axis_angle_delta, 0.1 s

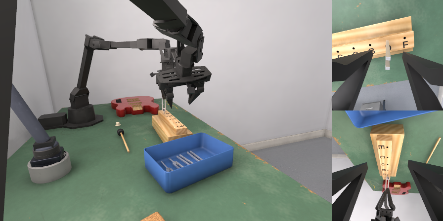R 385 -56 175, 10 50 -86, -100 4 -9, 60. L 415 158 158, -3 2 -100, 34 94 1, 44. Camera 152 -547 302, 34 90 -27, 93 -36 -4

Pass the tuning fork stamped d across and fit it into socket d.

right rotation: -0.64 0.73 -0.23 0.1
left position: 0.0 0.0 4.8; rotation: -0.47 -0.57 0.67 0.7; gripper: 4.4
